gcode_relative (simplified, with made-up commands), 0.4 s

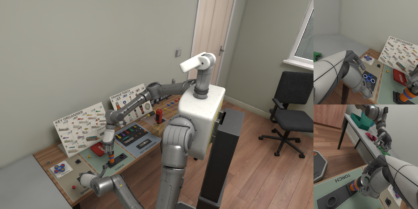R 562 59 127, 0 -2 -100, -26 97 -2, 36, tips 14 24 134, 25 75 135, 6 77 135, -11 43 68. L 527 284 151, 32 -69 -65, -91 -42 0, 24, tips 15 -23 122, 17 -79 124, 7 -47 80, -11 -43 71. Base. Camera -113 878 1152, 34 -77 -53, -90 -43 5

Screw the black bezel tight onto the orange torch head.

T1 G91 G1 X-0.8 Y1.8 Z0.6 A0.5 B0.1 C-42.0 S20.6
T1 M100 (index) -0.1 -0.9 -0.3
T1 M100 (ring) 0.0 0.6 -4.8
